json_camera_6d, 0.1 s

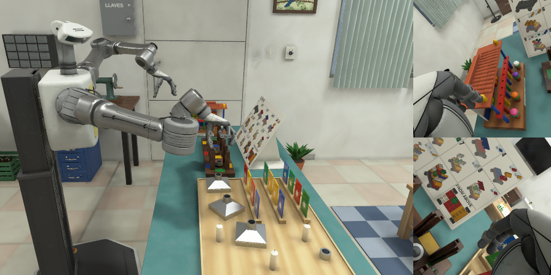R 62 29 1285, 12 98 16, 94 -16 30, 72, tips 11 7 134, 25 94 136, 7 95 135, -11 43 71. L -236 -244 1691, -2 93 36, -82 19 -54, 104, tips 9 10 133, 25 -112 135, 6 -113 135, -11 -113 131. Base. Camera 649, 1 -93 -36
{"right": {"position": [0.062, 0.029, 1.285], "rotation": [-0.321, -0.115, 0.940, 0.940, -0.161, 0.302], "gripper": 0.072, "thumb": [0.011, 0.007, 0.134], "index": [0.025, 0.094, 0.136], "middle": [0.007, 0.095, 0.135], "ring": [-0.011, 0.043, 0.071]}, "left": {"position": [-0.236, -0.244, 1.691], "rotation": [0.573, 0.303, -0.762, -0.820, 0.193, -0.540], "gripper": 0.104, "thumb": [0.009, 0.010, 0.133], "index": [0.025, -0.112, 0.135], "middle": [0.006, -0.113, 0.135], "ring": [-0.011, -0.113, 0.131]}, "base": [0.000, 0.000, 0.000]}

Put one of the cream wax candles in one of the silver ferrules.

{"right": {"position": [0.073, 0.053, 1.237], "rotation": [-0.271, -0.138, 0.953, 0.956, -0.157, 0.249], "gripper": 0.053, "thumb": [0.013, 0.018, 0.134], "index": [0.025, 0.083, 0.136], "middle": [0.007, 0.084, 0.135], "ring": [-0.011, 0.043, 0.071]}, "left": {"position": [-0.236, -0.244, 1.690], "rotation": [0.573, 0.304, -0.761, -0.819, 0.194, -0.540], "gripper": 0.104, "thumb": [0.009, 0.010, 0.133], "index": [0.025, -0.112, 0.135], "middle": [0.006, -0.113, 0.135], "ring": [-0.011, -0.113, 0.131]}, "base": [0.000, 0.000, 0.000]}
